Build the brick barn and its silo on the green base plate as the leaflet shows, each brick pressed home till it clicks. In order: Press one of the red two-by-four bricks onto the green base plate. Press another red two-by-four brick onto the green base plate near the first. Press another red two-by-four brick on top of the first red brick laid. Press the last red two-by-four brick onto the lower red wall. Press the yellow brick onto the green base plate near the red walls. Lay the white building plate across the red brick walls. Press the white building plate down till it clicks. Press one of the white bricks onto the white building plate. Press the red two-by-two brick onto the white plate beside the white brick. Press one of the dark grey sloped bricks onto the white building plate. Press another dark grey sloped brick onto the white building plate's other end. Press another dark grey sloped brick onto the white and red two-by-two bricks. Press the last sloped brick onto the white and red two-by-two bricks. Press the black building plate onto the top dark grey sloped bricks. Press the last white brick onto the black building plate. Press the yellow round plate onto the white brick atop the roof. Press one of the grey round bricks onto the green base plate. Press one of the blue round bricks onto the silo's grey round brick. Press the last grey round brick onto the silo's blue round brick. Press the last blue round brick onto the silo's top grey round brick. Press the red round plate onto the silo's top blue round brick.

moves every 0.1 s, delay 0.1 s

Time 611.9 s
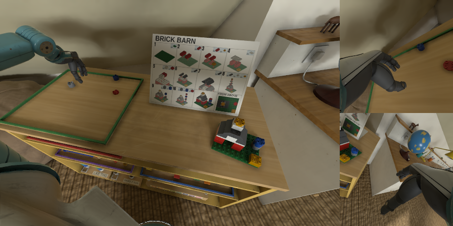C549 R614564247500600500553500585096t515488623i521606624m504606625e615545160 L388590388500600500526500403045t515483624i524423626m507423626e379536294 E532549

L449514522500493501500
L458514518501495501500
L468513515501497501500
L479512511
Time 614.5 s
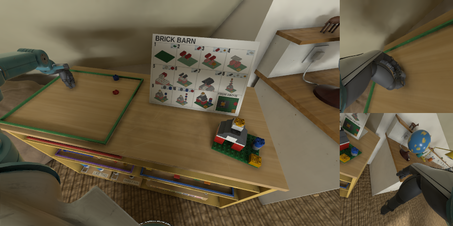C549 R614564247500600500553500585096t515488623i521606624m504606625e615545160 L363608399500600500535500406027t515476625i524434625m507433625e389542308 E532549

Lt501495499i500502499m500502499
Lt502483496i499507498m499506498
L500499500t503471491i498512497m499510496
L500490500t503471490i498513496m499512495
L502481499t502472490i498516495m500514494
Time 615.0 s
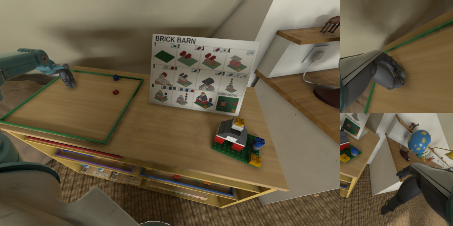C549 R614564247500600500553500585096t515488623i521606624m504606625e615545160 L363607399500600500535500406024t516473624i524434625m506434625e388542308 E532549

L514478493m500515494
L529478486499501500500
L542479480500504500500
L551481475500506499500
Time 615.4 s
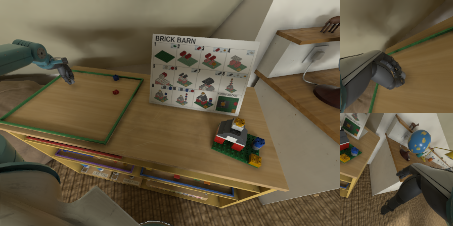C549 R614564247500600500553500585096t515488623i521606624m504606625e615545160 L371598395499600500534500406023t515473624i525435625m507434625e382537299 E532549

L557484473500508499500e486495476
L559485473499510500500e491497483
L560487475499511500500e494499488
L561487476499512499500
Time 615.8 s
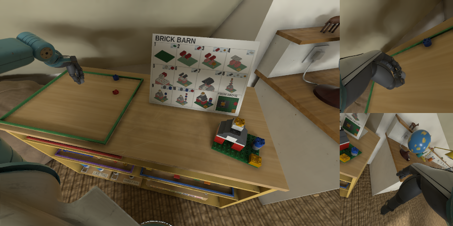C549 R614564247500600500553500585096t515488623i521606624m504606625e615545160 L395591384499600501522501403023t515473624i525435625m507434625e377535290 E532549

L562488477499513499500
L562489479499514499500
L563489481499514499500
L563489482499514499500
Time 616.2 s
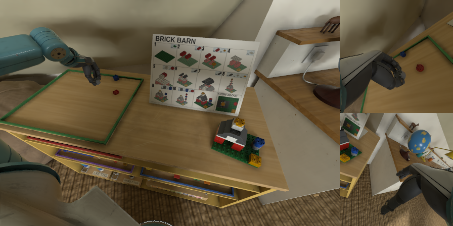C549 R614564247500600500553500585096t515488623i521606624m504606625e615545160 L421586375500600501504501400023t515473624i525435625m507434625e378535292 E532549

L564489484499514500500
L563489486499513500500
L564489487500513500500
L564489487500512499500
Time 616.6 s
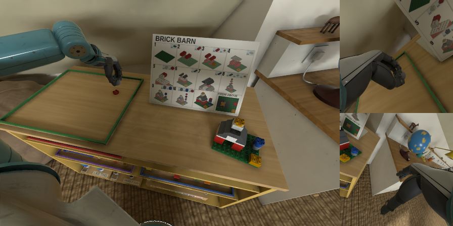C549 R614564247500600500553500585096t515488623i521606624m504606625e615545160 L448581368499600500484500401023t515473624i525435625m507434625e385537304 E532549

L563490488500511499500
L563490488499510500500e536501536
L564490487499509500500
L564489487500508500500
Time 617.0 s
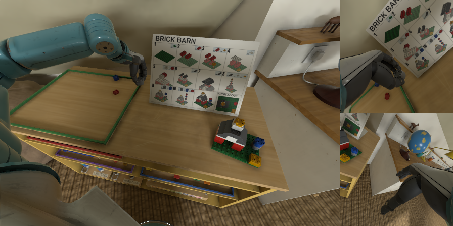C549 R614564247500600500553500585096t515488623i521606624m504606625e615545160 L475576362500600500469500405023t515473624i525435625m507434625e401538319 E532549

L563491486500507499500
L563491484500506499500
L562492482500505500500e555495521
L562493480500504500500e558494517
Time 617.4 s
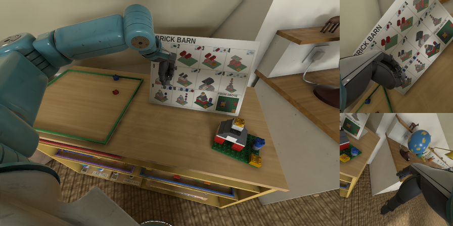C549 R614564247500600500553500585096t515488623i521606624m504606625e615545160 L503572356500600500459500409023t515473624i525435625m507434625e423537330 E532549

L561494477e560494512
L560496474500501499500e561495506
L559496471501501499500e560494501
L557498469e560496496
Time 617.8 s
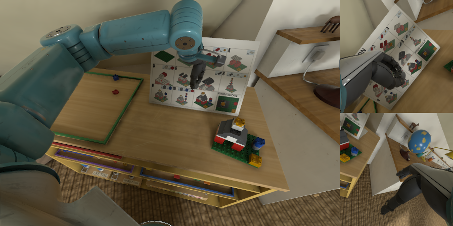C549 R614564247500600500553500585096t515488623i521606624m504606625e615545160 L529570346500600500457500410023t515473624i525435625m507434625e449534334 E532549

L556502467e560497491
L555503464e559497485
L553506462e556499481
L551510461e555502476
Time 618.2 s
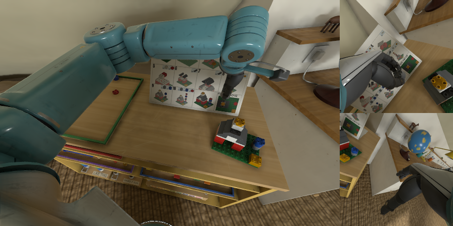C549 R614564247500600500553500585096t515488623i521606624m504606625e615545160 L553570331500600500456500410023t515473624i525435625m507434625e475533328 E532549

L549517460e551506473
L546522461e547507470
L538530466t503472490e538509472
L529535473500501500500e527514477
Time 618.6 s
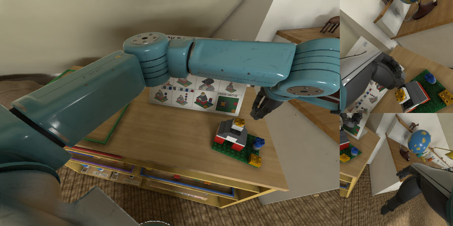C549 R614564247500600500553500585096t515488623i521606624m504606625e615545160 L573578315500600500456500410023t515473624i525435625m507434625e495536316 E532549

L517536482e516518485
L508533490e507517492
L502525496
L500517499
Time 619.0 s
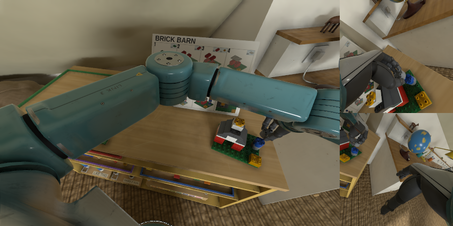C549 R614564247500600500553500585096t515488623i521606624m504606625e615545160 L580593308499600500456500410023t515473624i525435625m507434625e500543311 E532549

L500508500
L500503500
hold
hold
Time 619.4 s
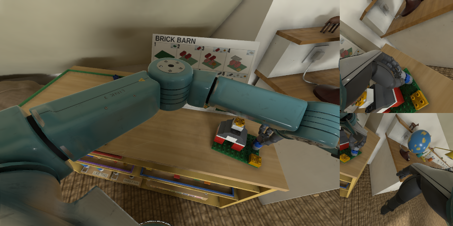C549 R614564247500600500553500585096t515488623i521606624m504606625e615545160 L580596308500600500456500410023t515473624i525435625m507434625e500544311 E532549

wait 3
L499501499500500499500
L499503499501500499500
L499503499
L500502500
hold
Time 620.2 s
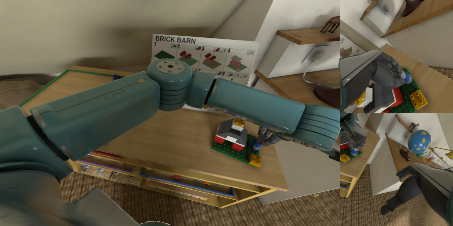C549 R614564247500600500553500585096t515488623i521606624m504606625e615545160 L579597308501600501456501410023t515473624i525435625m507434625e499545311 E532549

L500501501500499500500
L501501500500500500500
hold
L500504500
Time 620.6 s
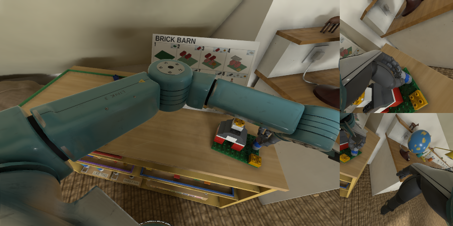C549 R614564247500600500553500585096t515488623i521606624m504606625e615545160 L580597308501600501456501410023t515473624i525435625m507434625e499545311 E532549

L499508500
L499511499
L499513499
L499511499
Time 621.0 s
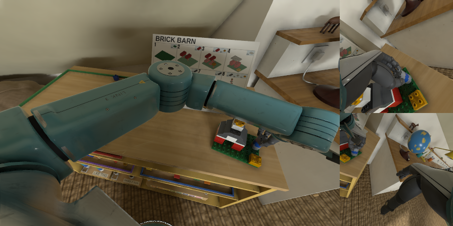C549 R614564247500600500553500585096t515488623i521606624m504606625e615545160 L580599308501600502456502410023t515473624i525435625m507435625e499546311 E532549

hold
hold
L499505500t501485496i498507498m499507498
L499500500t501500500i500500501m500501500
L500500500t500501500i500499500m500499500
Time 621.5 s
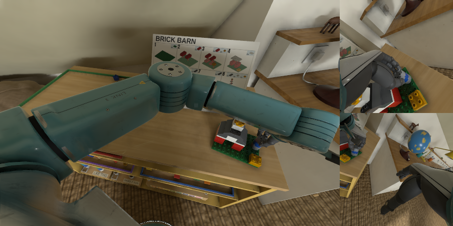C549 R614564247500600500553500585096t515488623i521606624m504606625e615545160 L580599308501600501456501410024t515473624i524434625m506434625e499546311 E532549

Lt500501500i500499500m500499500
Lt500501499i500498499m500498499
L500498500t500502500i500498500m500498500
L500489500t500508500i500492500m500491500
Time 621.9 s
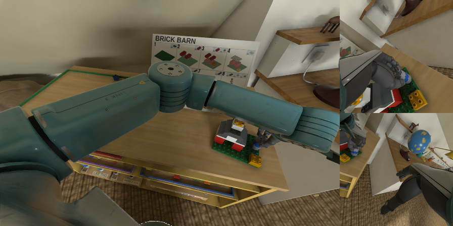C549 R614564247500600500553500585096t515488623i521606624m504606625e615545160 L580598308500600501456501410029t515476624i525432625m506431625e499546311 E532549

L499477501499500501500t500504500i499496500m500495500
L494463508i499497500m500497500e494477508
L486452516e486471515
L473454526e473475523
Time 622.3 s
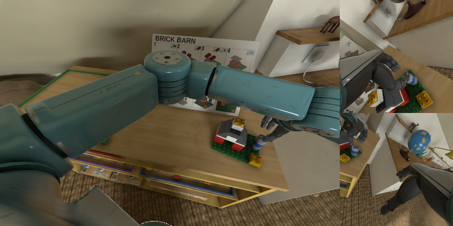C549 R614564247500600500553500585096t515488623i521606624m504606625e615545160 L577583311500600500456500410038t515480624i524427625m506426625e496537314 E532549

L461464534e459483530
L452476539500501500500e450490532
L448485539e445495530
L444492537e442498525
